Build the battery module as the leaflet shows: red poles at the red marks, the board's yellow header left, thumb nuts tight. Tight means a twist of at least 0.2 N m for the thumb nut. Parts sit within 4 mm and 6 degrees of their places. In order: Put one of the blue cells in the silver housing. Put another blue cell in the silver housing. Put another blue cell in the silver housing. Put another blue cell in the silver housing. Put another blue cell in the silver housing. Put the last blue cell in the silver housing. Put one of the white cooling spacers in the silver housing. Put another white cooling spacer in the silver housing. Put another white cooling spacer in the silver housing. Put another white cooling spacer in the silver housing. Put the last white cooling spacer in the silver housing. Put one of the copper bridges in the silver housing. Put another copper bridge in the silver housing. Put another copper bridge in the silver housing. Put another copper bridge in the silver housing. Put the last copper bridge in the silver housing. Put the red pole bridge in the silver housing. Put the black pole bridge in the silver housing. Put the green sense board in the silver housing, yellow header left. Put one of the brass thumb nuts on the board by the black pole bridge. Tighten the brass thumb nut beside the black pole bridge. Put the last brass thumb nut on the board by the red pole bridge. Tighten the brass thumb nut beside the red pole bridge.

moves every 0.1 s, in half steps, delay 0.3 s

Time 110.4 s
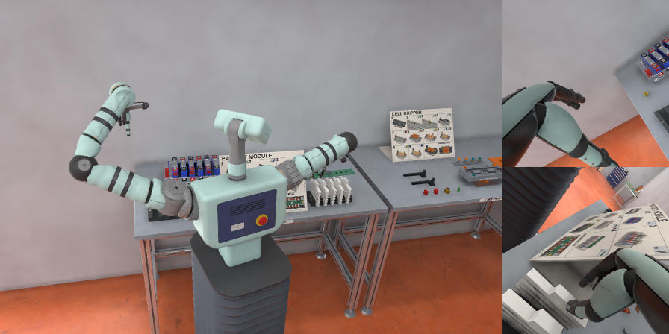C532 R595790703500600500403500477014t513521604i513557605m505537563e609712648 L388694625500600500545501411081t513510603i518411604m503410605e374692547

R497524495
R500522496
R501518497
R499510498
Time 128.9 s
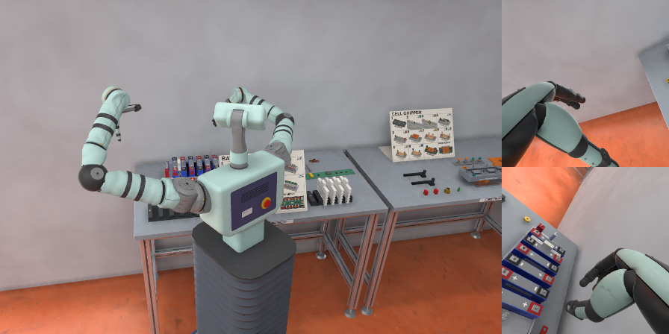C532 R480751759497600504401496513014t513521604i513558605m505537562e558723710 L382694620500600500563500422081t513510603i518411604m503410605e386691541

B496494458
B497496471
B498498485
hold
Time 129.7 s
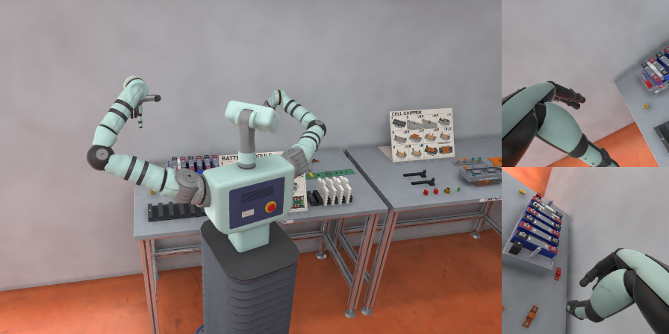C532 R517751760498600504405496532014t513521604i513558605m505537562e585723697 L395694643500600500547500412081t513510603i518411604m503410605e383692564

R505498497
R523508498500498500500
R545520501500496500500
R567530502500492500500
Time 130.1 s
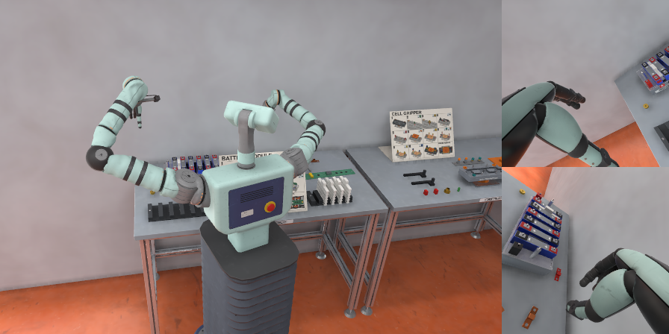C532 R517751760498600504405497532014t513521604i513558605m505537562e585723697 L395694643500600500547501412081t513510603i518411604m503410605e383692564

R584540500500490500500
R595546500499488498500
R597546494497486499500
R596544484497484499500
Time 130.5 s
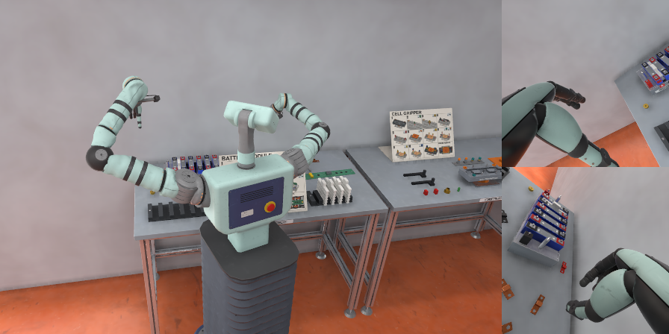C532 R531758760498600504404496527014t513521604i513558605m505537562e593725693 L395694643500600500547501412081t513510603i518411604m503410605e383692564

R595544471499484498500
R590538456499482498500
R586534442497482499500
R582530431497482499500
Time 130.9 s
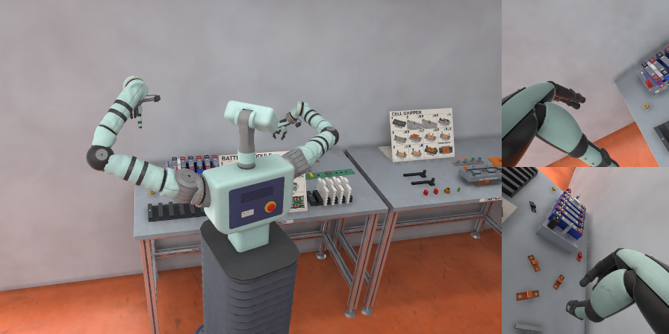C532 R553769757498600503401497516014t513521604i513558605m505537562e602727687 L395694643500600500547500412081t513510603i518411604m503410605e383692564

R577528424496480497500
R574524421498480496500
R570524419497482499500
R569524417497482499500
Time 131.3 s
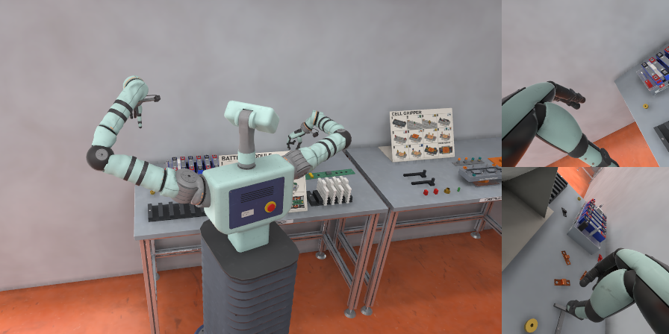C532 R571777743498600502400498501014t513521604i513558605m505537562e613722675 L395694643500600500547501412081t513510603i518411604m503410605e383692564

R570524419496482497500
R571524420496484497500
R569522421497486499500
R561520427497490499500
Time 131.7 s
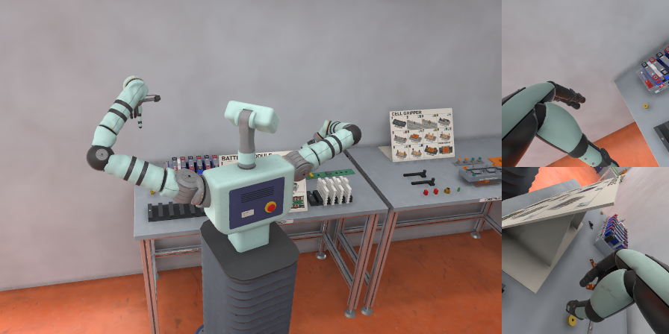C532 R587783725499600501401499488014t513521604i513558605m505537562e618709665 L395694643500600500547500412081t513510603i518411604m503410605e383692564

R553518438497492499500
R542514449497494499500
R532508461499494498500
R518504478
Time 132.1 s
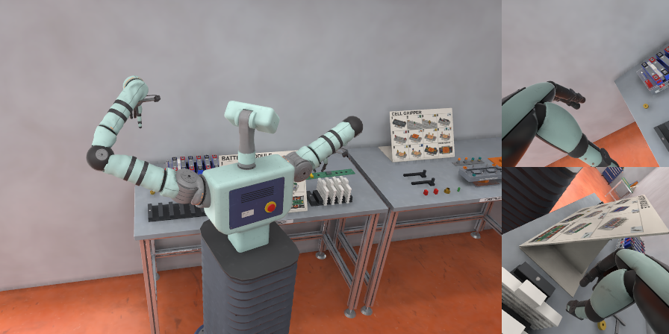C532 R600788710499600501402500479014t513521604i513558605m505537562e616699662 L395694643500600500547500412081t513510603i518411604m503410605e383692564

hold
hold
hold
R497506495
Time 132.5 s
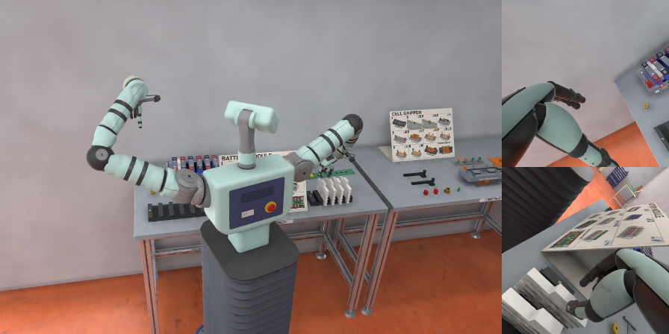C532 R605790705500600500403500477014t513521604i513558605m505537562e615698661 L395694643500600500547500412081t513510603i518411604m503410605e383692564

R497518493
R497522495498502501500
R498524496
R500522496
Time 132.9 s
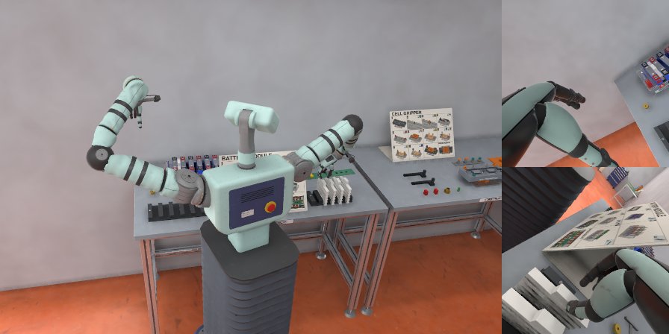C532 R604793704500600500403500477014t513521604i513558605m505537562e616699661 L395694643500600500547500412081t513510603i518411604m503410605e383692564

R500518496
R498508496
hold
hold
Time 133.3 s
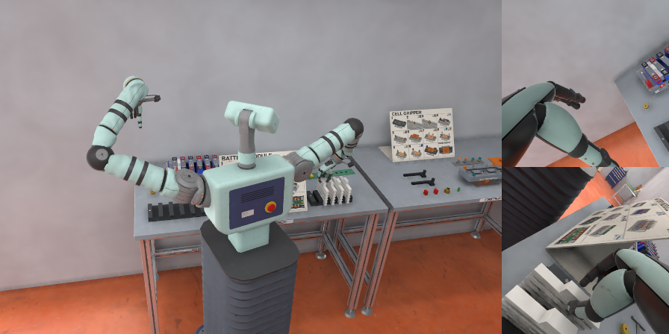C532 R604798704500600499403499478014t513521604i513558605m505537562e617703662 L395694643500600500547500412081t513510603i518411604m503410605e383692564

R501496497
Rt500503500i500499500
Rt500505500i500496500
Rt500505500
Rt500504500
Rt500504500i500496500
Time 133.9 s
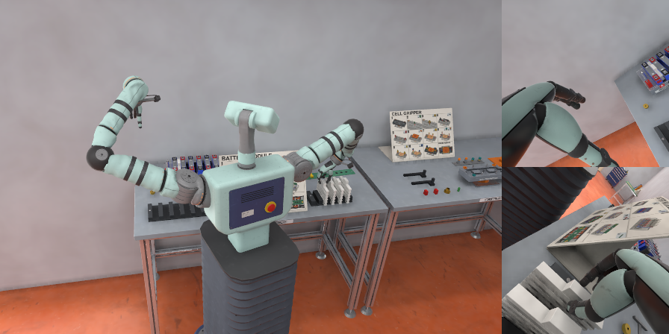C532 R604799704500600499403500478013t513522604i513558605m505537562e618704662 L395694643500600500547500412081t513510603i518411604m503410605e383692564

Rt500504500i500496500
Rt500504500
Rt500500499i500499500
Rt501505498i501496498
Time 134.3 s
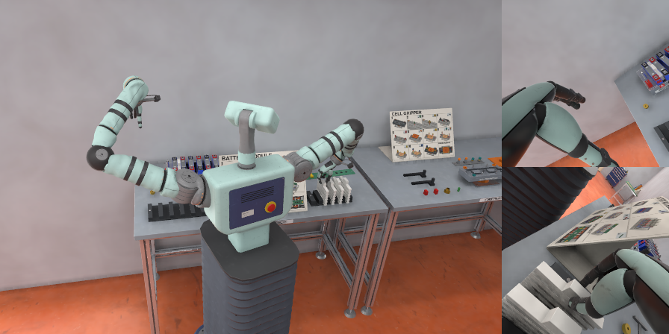C532 R604799704500600499403500478006t513527605i513554605m505537562e618704662 L395694643500600500547500412081t513510603i518411604m503410605e383692564

Rt501510497i502490497m500500497
Rt501514496i502487496
Ri502488496
Rm500500497
hold
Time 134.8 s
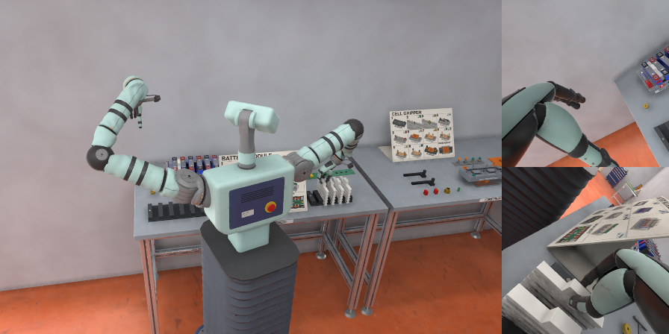C532 R604799704500600499403500478003t513529604i513552605m505537561e618704662 L395694643500600500547500412081t513510603i518411604m503410605e383692564

Rm500500497
R499494498
R499482498
R499466498m500500498
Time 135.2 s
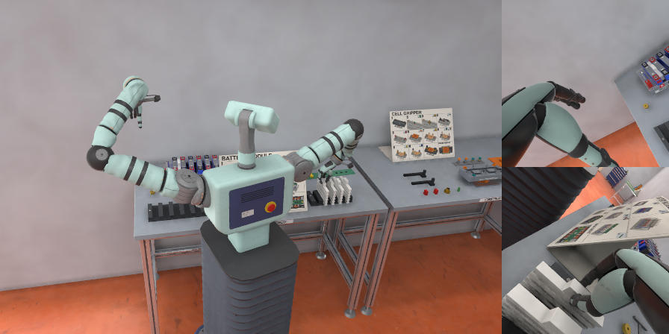C532 R604799704500600499403500478003t513529604i514551605m505537558e618704662 L395694643500600500547500412081t513510603i518411604m503410605e383692564

R497448499
R494436505500504500500
R478438533500510500500m500500498
R460448561500516500500
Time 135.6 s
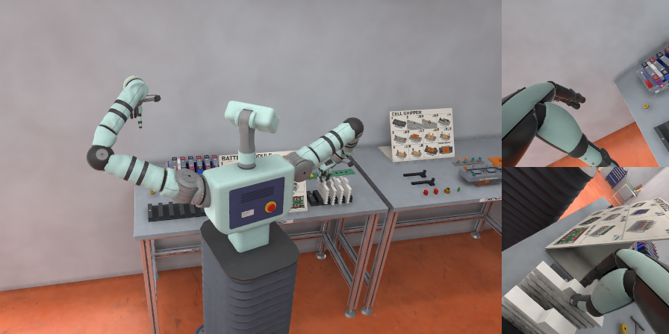C532 R604794704500600499403500478003t513529604i514551605m505537556e616699661 L395694643500600500547500412081t513510603i518411604m503410605e383692564

R451456578500522500500
R446464587501526502500
R445468590503530501500
R444470588502534499500
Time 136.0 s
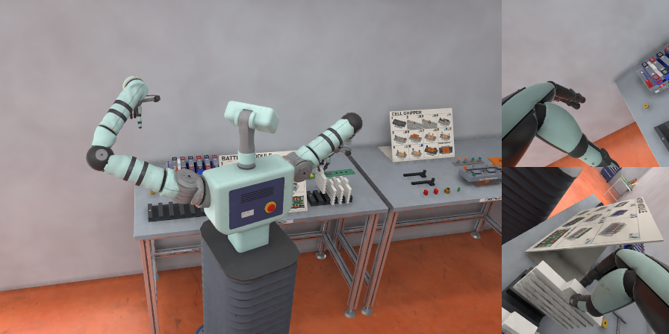C532 R598782714500600499401500487003t513529604i514551605m505537554e615698662 L395694642500600500547501412081t513510603i518411604m503410605e383692564

R442470589503536501500
R440470590503536501500t502513496m500501499
R437466587503536501500
R431460579503534501500
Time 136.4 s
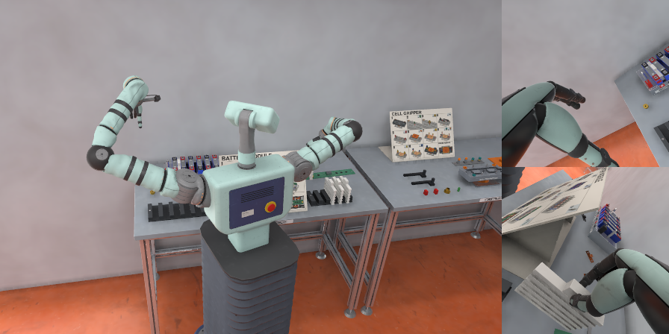C532 R586775735500600499401501510003t513529604i514551605m505537553e618713667 L395694643500600500547501412081t513510603i518411604m503410605e383692564

R422452565504532498500
R418444552504532498500
R416438533503528501500
R419436516503522501500
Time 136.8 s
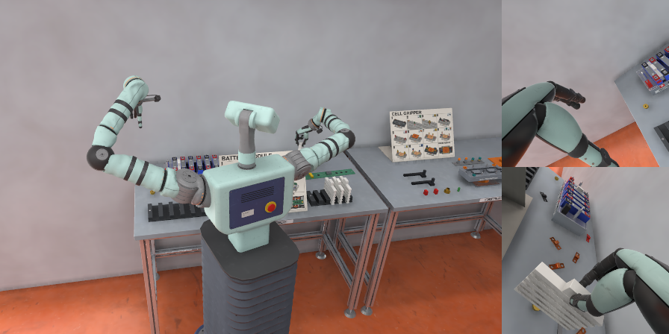C532 R572768753500600499407500536003t513529604i514551605m505538552e611723679 L395694643499600500547501412081t513510603i518411604m503410605e383692564

R433446503503516501500
R450458497503510501500
R474476497502506499500
Rt503512495
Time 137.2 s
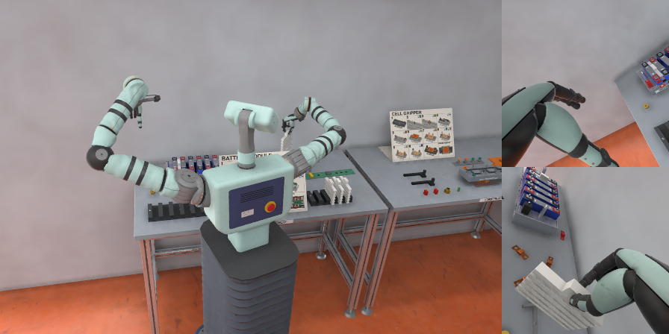C532 R555756760500600499415501553003t513529604i514551605m505538552e604722685 L395694643500600500547501412081t513510603i518411604m503410605e383691564

hold
hold
hold
B500500505
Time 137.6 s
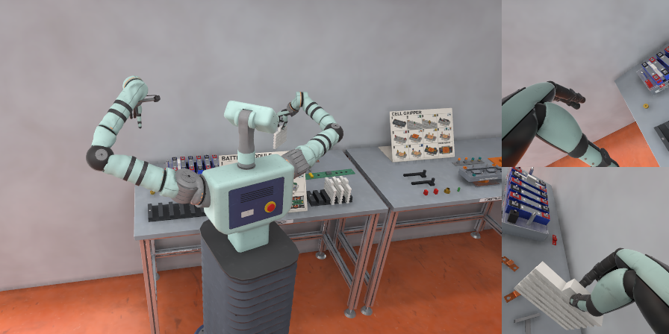C532 R550752760501600500417501556003t513529604i514551605m505538552e603721686 L395694643500600500547501412081t513510603i518411604m503410605e383692564

B499499516
B498498527
B497497538
B497496548
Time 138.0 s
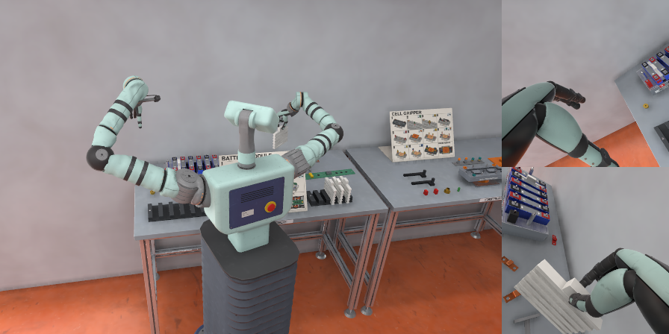C532 R548752761500600500417500555003t514529604i514551605m505538552e601721688 L394694641500600500548500412081t513510603i518411604m503410605e384692561

B497496556
B496496563
B495495569
B495495573
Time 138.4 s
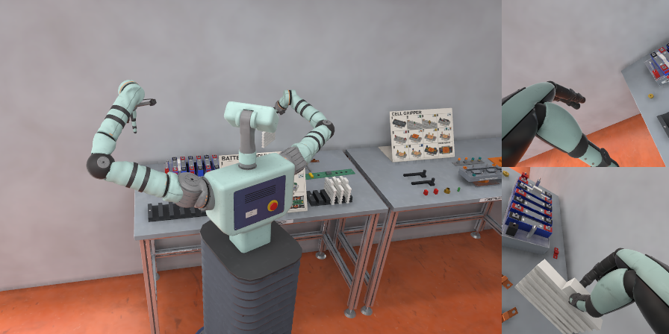C532 R527752764500600500410500544003t514529604i514551605m505538552e588721700 L390694626499600500559501419081t513510603i518411604m503410605e391692543

B496495575
B496494576
B495494575
B495495572
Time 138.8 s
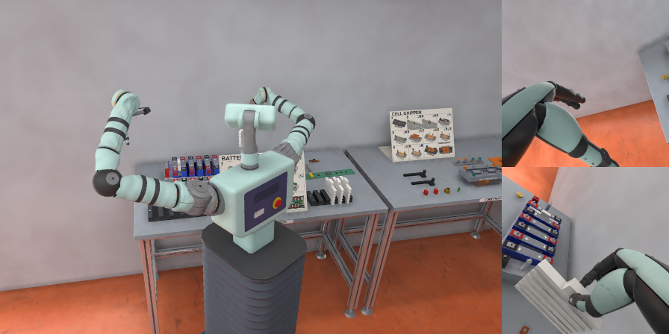C532 R492752764500600500403500524003t514529604i514551605m505538552e565721714 L388694599499600500575501434081t513510603i518411604m503410605e407692518

B496496567
B496496561
Rt500512496 B497496553
B497497545
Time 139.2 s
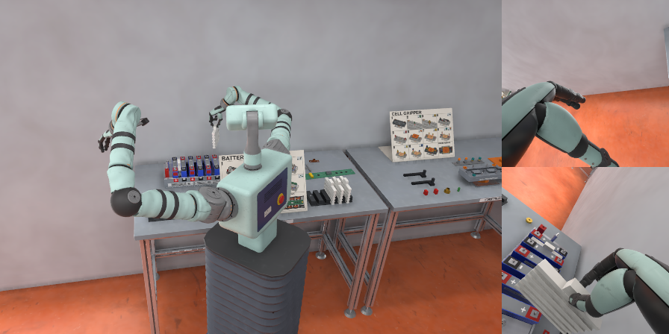C532 R456752755500600500400500501003t514529604i514551605m505538552e539721723 L393694571499600500588501453081t513510603i518411604m503410605e429692497

B498497535
B498498524
B499499512
hold
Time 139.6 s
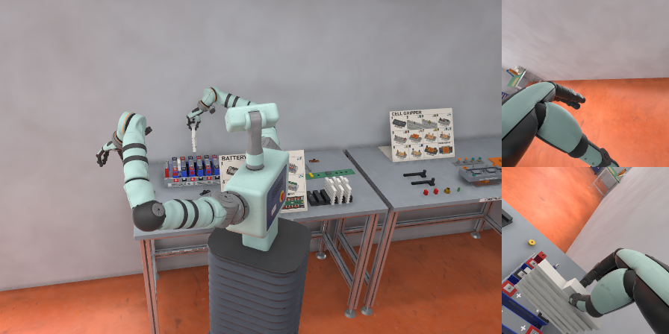C532 R433752744500600500401500485003t514529604i514551605m505538552e521721726 L399694553499600500594501467081t513510603i518411604m503410605e445692486

hold
hold
hold
hold
